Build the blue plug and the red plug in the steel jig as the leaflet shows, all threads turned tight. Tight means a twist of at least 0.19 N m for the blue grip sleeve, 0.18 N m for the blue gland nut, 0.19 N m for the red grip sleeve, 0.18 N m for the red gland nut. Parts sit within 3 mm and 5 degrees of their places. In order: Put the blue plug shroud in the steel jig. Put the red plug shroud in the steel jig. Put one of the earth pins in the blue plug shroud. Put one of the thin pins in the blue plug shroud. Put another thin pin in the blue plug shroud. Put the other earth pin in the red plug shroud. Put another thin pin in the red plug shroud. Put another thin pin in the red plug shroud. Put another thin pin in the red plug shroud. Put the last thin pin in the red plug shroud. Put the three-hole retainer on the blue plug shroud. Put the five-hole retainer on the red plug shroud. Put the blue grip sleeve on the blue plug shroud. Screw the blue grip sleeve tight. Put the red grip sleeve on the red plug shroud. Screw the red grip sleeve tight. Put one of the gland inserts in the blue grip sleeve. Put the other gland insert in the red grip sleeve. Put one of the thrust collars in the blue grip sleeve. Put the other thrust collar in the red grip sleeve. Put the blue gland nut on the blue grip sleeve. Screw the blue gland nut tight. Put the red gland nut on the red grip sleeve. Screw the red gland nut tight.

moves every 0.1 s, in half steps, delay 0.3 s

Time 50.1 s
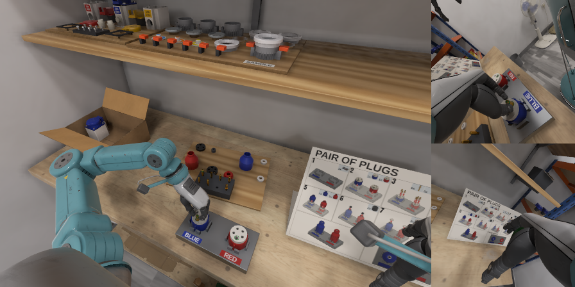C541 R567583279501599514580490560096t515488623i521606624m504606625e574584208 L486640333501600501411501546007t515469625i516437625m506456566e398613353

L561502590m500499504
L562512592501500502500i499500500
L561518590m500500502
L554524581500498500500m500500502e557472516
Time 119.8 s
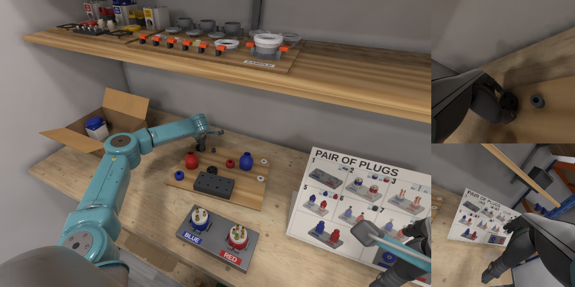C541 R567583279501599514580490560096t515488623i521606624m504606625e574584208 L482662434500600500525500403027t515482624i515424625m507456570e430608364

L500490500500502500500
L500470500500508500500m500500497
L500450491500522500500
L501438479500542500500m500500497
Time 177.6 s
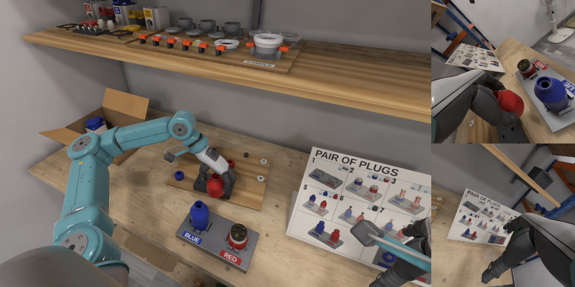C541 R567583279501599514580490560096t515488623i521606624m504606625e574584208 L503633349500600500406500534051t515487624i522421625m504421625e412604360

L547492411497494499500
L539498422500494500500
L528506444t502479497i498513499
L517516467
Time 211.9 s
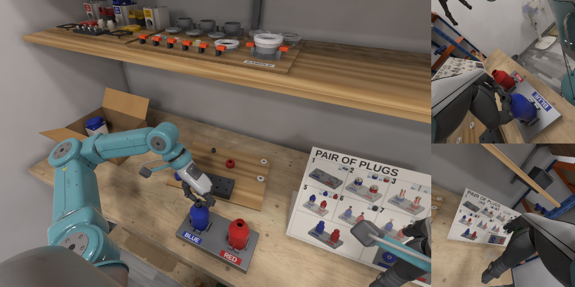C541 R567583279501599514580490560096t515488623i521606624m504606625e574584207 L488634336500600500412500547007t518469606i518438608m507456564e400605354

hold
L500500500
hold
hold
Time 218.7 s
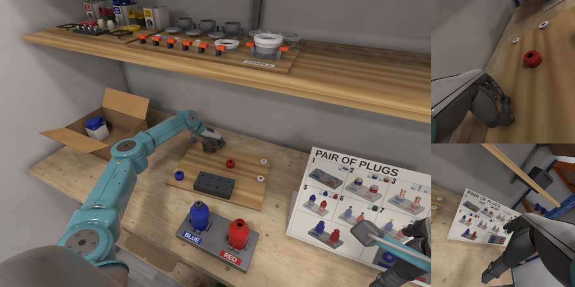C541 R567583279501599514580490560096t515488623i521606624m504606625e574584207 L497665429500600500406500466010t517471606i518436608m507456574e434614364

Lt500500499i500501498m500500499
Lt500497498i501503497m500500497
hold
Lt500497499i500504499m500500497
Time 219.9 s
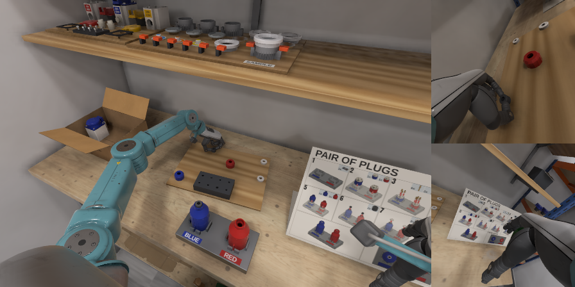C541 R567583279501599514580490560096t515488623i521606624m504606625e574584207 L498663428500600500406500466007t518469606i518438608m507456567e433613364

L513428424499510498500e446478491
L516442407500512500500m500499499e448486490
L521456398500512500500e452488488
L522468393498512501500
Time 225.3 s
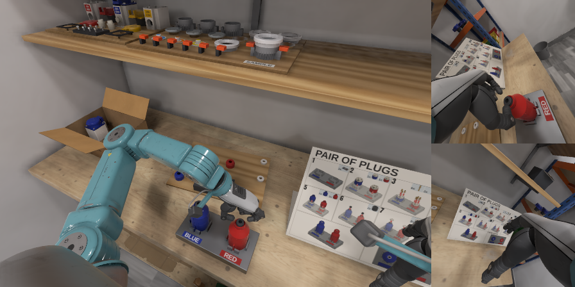C541 R567583279501599514580490560096t515488623i521606624m504606625e574584207 L517630322500600501400500506018t517476606i517430608m507457573e435599364

hold
hold
hold
hold
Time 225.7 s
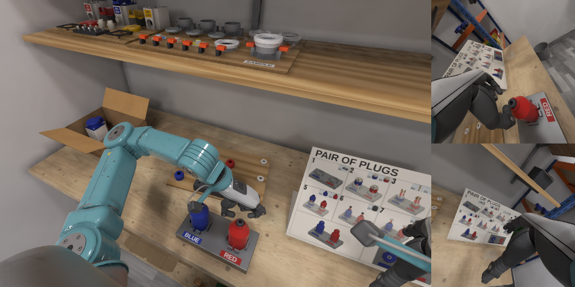C541 R567583279501599514580490560096t515488623i521606624m504606625e574584207 L517628322500600501400500506017t517476606i517430608m507457574e435598364

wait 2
L507492514t500505500i500496500e496492500
L515484535500502500500
L525488559500504500500
L534502577500506500500
L539514592499506498500
L542520598499508498500
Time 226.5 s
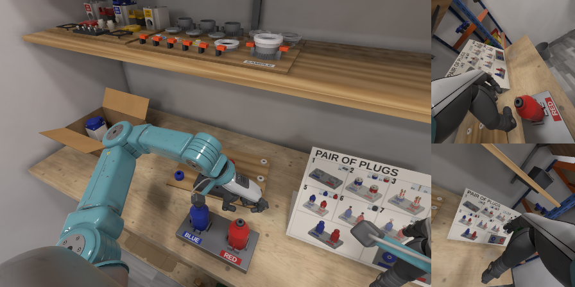C541 R567583279501599514580490560096t515488623i521606624m504606625e574584207 L520626328499600501400499508024t517480606i517426608m507457574e435598364

L542524598502508499500
L544526597502508499500
L544526597502508499500e536506500
L541530596500510500500
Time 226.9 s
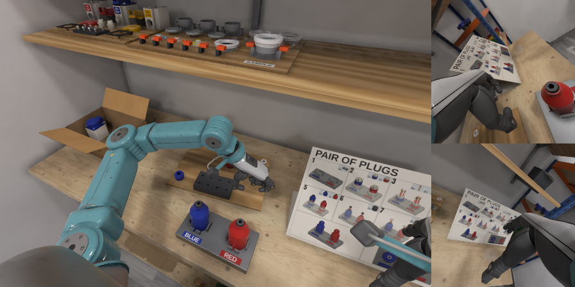C541 R567583279501599514580490560096t515488623i521606624m504606625e574584207 L529630348500600500401500513024t517481606i517426608m507457574e437602364

L540536594502510499500
L539544592502508499500
L537554587502508499500
L533564575502508499500
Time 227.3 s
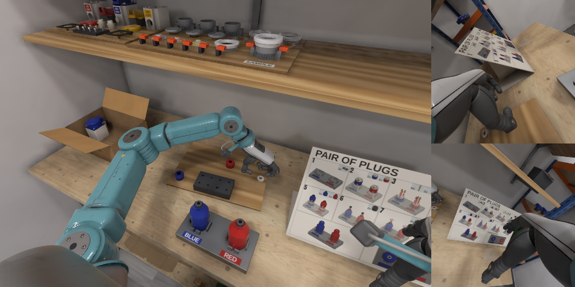C541 R566583279501599515580490560096t515488623i521606624m504606625e574584207 L538636368500600500402500520024t517481606i517426608m507457574e446604364

L525570555502506499500
L516566537502504499500
L507552519
L504534507500502500500
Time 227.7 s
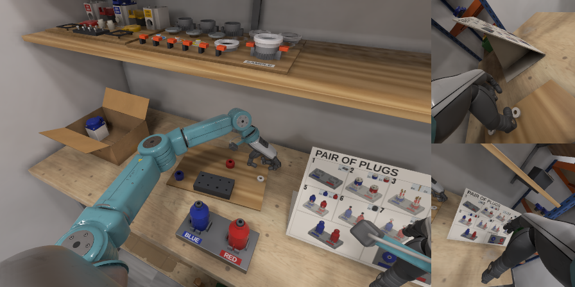C541 R567583279501599514580490560096t515488623i521606624m504606625e574584207 L545649384500600500403500525024t517481606i517426608m507457574e459609362

L501518502
hold
hold
hold
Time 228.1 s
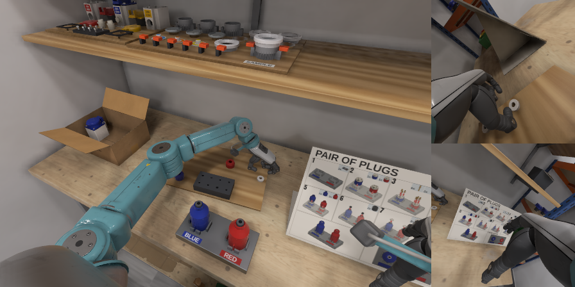C541 R567583279501599514580490560096t515488623i521606624m504606625e574584207 L546657386500600500404500527024t517481606i517426608m507457574e462613360

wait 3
L500508500
L500518500
L500534500
L500544500e497514499
L500540500
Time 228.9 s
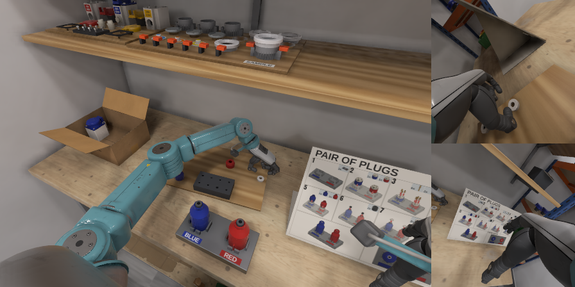C541 R567583279501599514580490560096t515488623i521606624m504606625e574584207 L546658386500600500404500527024t517481606i517426608m507457574e462614360

L500528500
L500514500
hold
hold
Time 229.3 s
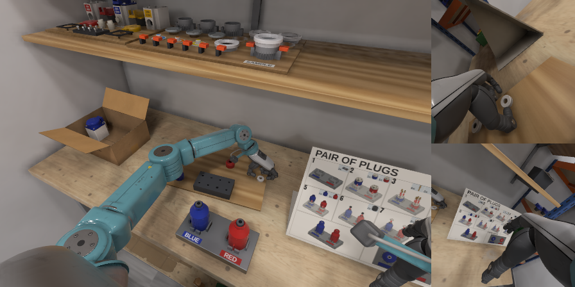C541 R567583279501599514580490560096t515488623i521606624m504606625e574584207 L546666386500600500404500527024t517481606i517426608m507457574e462617360

hold
L500502500
hold
L500502500t500496500i500505500
hold
Li500505500
Lt500497500i500505500
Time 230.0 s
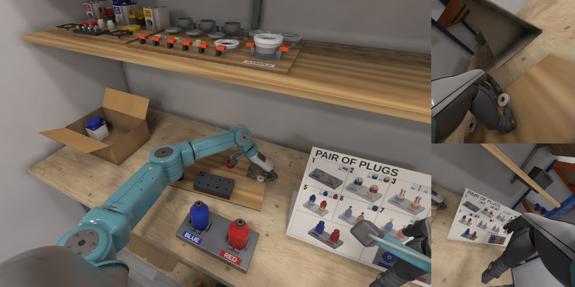C541 R567583279501599514580490560096t515488623i521606624m504606625e574584207 L546667386500600500404500527024t517480606i517426608m507457574e462617360

Lt500497500i500505500
Li501505500
Lt501497500i501505500
L500502500t500500499i500501499
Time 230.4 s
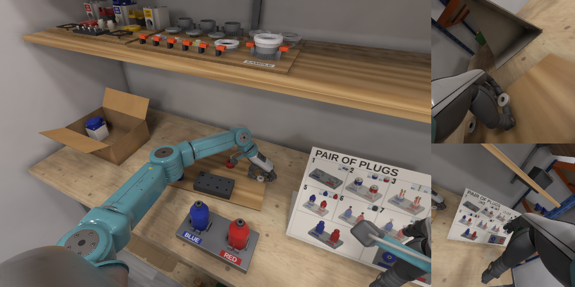C541 R567583279501599514580490560096t515488623i521606624m504606625e574584207 L546667386500600500404500527016t517476607i517433608m507457574e462617360

Lt500498499i500502499m500500497
hold
L500502500t500496499i500503499m500500497
Li500504499m500500497
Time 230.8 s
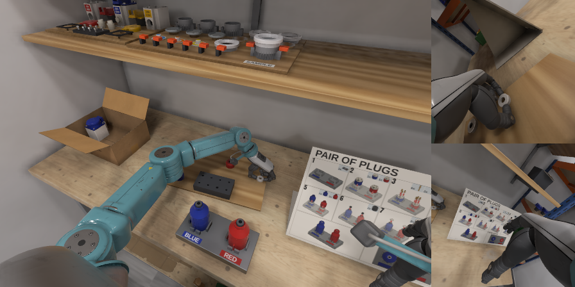C541 R567583279501599514580490560096t515488623i521606624m504606625e574584207 L546667386500600500404500527014t517475606i518436607m507457574e462617360

Lm500500497
Li501504499m500500497
hold
Lm500500497
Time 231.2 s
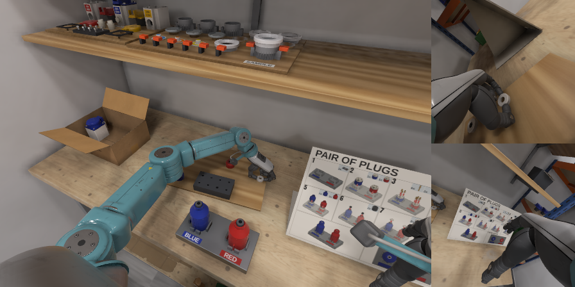C541 R567583279501599514580490560096t515488623i521606624m504606625e574584207 L546667386500600500404500527012t517473607i518435607m507456570e462617360

hold
hold
L500484500m500499499
L499460498
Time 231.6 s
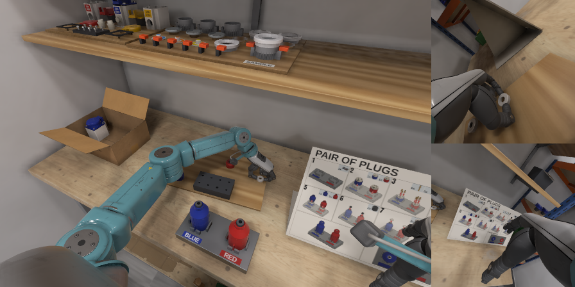C541 R567583279501599514580490560096t515488623i521606624m504606625e574584207 L546667386500600500404500527012t517473607i518435608m507456566e462617360

L490434489502502499500
L476422479500504500500
L458420465500506500500
L445428452500508500500
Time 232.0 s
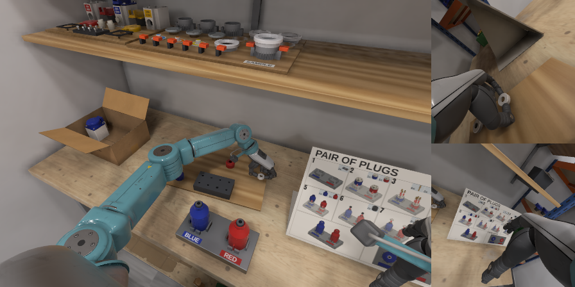C541 R567583279501599514580490560096t515488623i521606624m504606625e574584207 L545660385500600500404500528012t517473607i518435608m507456565e460614361

L435440441498508501500e416476511
L428450436498508501500e416478506
L423462431498508501500e413486501
L422468429498508501500
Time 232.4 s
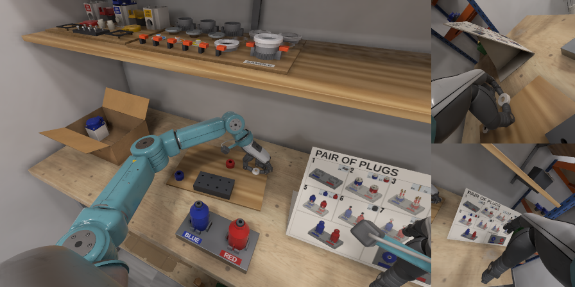C541 R567583279501599514580490560096t515488623i521606624m504606625e574584207 L534645376500600501405500532012t517473607i518435608m507456565e446609364

L422472429498510501500
L422472429498510501500
L420474428498508501500
L420476428498508501500
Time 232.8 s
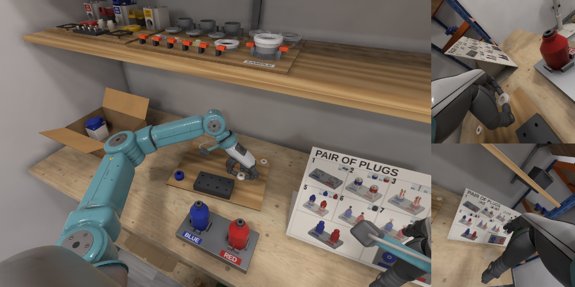C541 R567583279501599514580490560096t515488623i521606624m504606625e574584207 L518637362500600501407500538012t517473607i518435608m507456565e428606364

L420478428498508501500
L423480431498508501500
L431486438498506501500
L443494448498506501500
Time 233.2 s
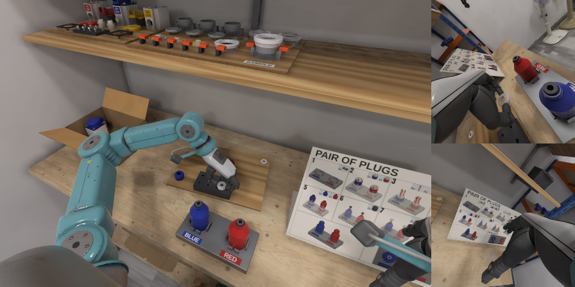C541 R567583279501599514580490560096t515488623i521606624m504606625e574584207 L501632347500600501410500543012t517473607i518435608m507456565e412605360

L462506465
L482514482
L493512495
hold
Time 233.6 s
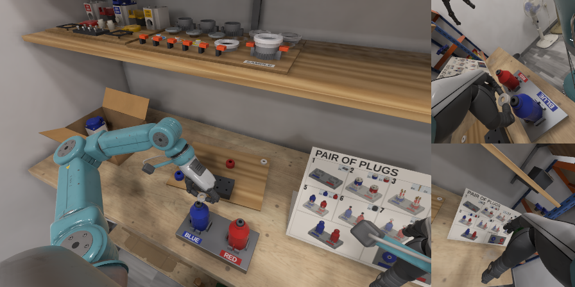C541 R567583279501599514580490560096t515488623i521606624m504606625e574584207 L489631336501600501411500546012t517473607i518435608m507456565e401604355

L500500500498500501500
hold
hold
hold
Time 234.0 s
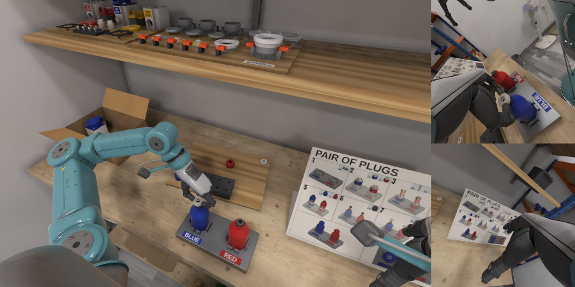C541 R567583279501599514580490560096t515488623i521606624m504606625e574584207 L488632336500600500411500546012t517473607i518435608m507456565e400605354

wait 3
L500502500
L500504500
L500506500
L500506500
L500508500
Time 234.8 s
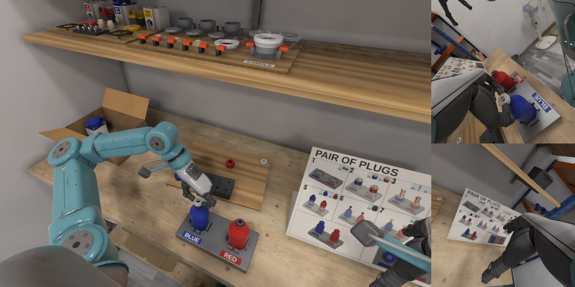C541 R567583279501599514580490560096t515488623i521606624m504606625e574584207 L488633336500600500411500546012t517473607i518435608m507456565e400605354

L500510500
L498510501
L498506501
hold
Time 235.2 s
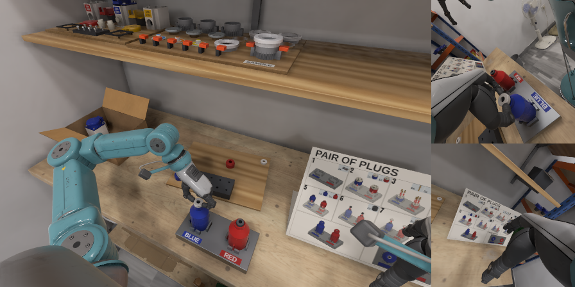C541 R567583279501599514580490560096t515488623i521606624m504606625e574584207 L488634336500600500411500546012t517473607i518435608m507456565e399605354

hold
hold
Lt500499499
L501502502t500499500i500501500
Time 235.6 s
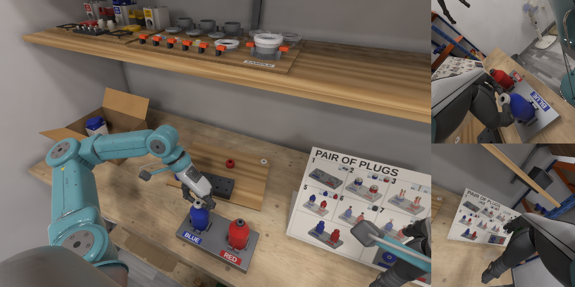C541 R567583279501599514580490560096t515488623i521606624m504606625e574584207 L488635336500600500411500546012t517473607i518435608m507456565e399605353

Lt500501500i500499500
Lt500502500i500498500
Lt500503500i500498500
Lt500503500i500498500
Lt499506500i499494500m500500502
L500498500i499494500m500501505
L500488500m500501507
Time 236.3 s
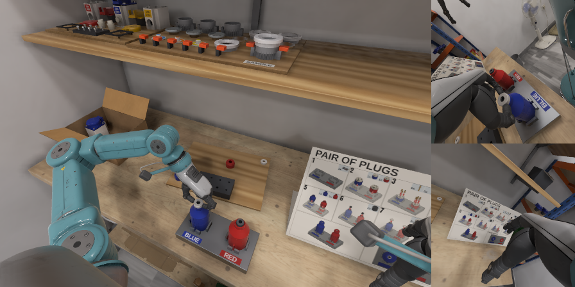C541 R567583279501599514580490560096t515488623i521606624m504606625e574584207 L488635336500600500411500546016t517475607i518433608m507456565e399605354

L500476500
L499464498m500500504
L499458498
L502462499i500500499
